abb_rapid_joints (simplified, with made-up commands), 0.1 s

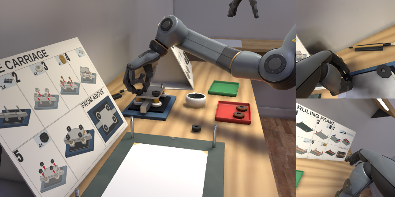R joints 38 52 -32 133 40 -98 61, 528 -144 293, 0 0 -100, 100 0 0, 96, tips 17 -13 122, 29 106 123, 6 107 125, -18 107 121. L joints 14 27 -4 90 -3 -82 57, 588 442 83, -1 1 -100, -63 -78 -1, 21, tips 17 -28 124, 25 -65 125, 6 -67 125, -13 -40 67. Torso joints 701. Camera -95 1139 395, 64 -69 -34, -74 -68 0
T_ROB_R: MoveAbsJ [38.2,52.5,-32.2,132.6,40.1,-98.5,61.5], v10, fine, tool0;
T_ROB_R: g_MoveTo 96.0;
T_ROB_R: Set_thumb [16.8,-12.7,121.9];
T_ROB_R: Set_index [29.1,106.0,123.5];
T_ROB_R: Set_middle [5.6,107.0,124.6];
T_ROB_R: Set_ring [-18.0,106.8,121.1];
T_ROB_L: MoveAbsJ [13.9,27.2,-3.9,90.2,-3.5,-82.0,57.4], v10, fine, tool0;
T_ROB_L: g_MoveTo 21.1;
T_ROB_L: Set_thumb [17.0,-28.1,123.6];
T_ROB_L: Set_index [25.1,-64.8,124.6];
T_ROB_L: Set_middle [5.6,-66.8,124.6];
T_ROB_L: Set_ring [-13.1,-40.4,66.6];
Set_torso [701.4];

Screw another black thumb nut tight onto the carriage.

T_ROB_R: MoveAbsJ [38.3,52.4,-32.4,132.4,40.1,-98.5,61.5], v10, fine, tool0;
T_ROB_L: MoveAbsJ [12.8,28.0,-3.8,90.6,-0.9,-79.5,53.7], v50, fine, tool0;
T_ROB_L: g_MoveTo 3.8;
T_ROB_L: Set_thumb [19.1,-48.2,117.1];
T_ROB_L: Set_index [24.1,-54.1,121.6];
T_ROB_L: Set_middle [5.6,-55.5,120.5];
T_ROB_L: Set_ring [-13.1,-40.4,63.6];
